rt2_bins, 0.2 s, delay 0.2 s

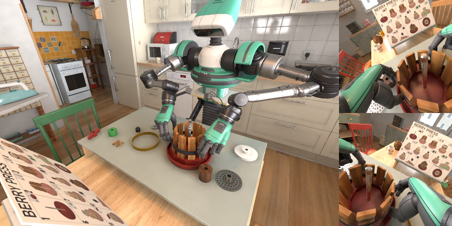R 491 97 188, -8 27 -96, 98 22 -2, 37, tips 13 22 124, 23 75 125, 6 72 125, -9 41 64, -21 40 58. L 469 254 184, 1 -24 -97, -99 -14 2, 39, tips 16 -20 125, 24 -74 125, 6 -75 126, -10 -40 66, -21 -39 60. Base. Camera 902 507 595, -62 -64 -45, -71 71 -3

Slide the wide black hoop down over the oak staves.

0 142 101 126 128 127 139 150 128 126 129 128 128 128 128 130 128 127 128 130 128 128 129 128 131 161 128 128 128 153 125 129 128 128 128 128 128 128 128 128 128 128 128 128 128 128 128 128
